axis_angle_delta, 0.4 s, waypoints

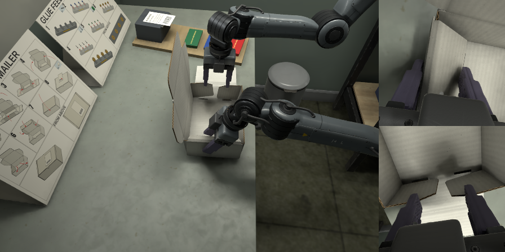R 575 -125 85, 1 0 -100, 99 -12 1, 62. L 615 93 51, 45 -13 -88, -12 -99 9, 51. Base. Camera 689 629 791, -2 -63 -78, -100 3 0

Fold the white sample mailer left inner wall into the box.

right position: -0.4 0.0 -1.3; rotation: 0.07 1.00 -0.05 0.8; gripper: 6.4
left position: -0.2 0.5 -1.4; rotation: 0.88 -0.46 0.07 3.6; gripper: 5.1
base: 0.0 0.0 0.0
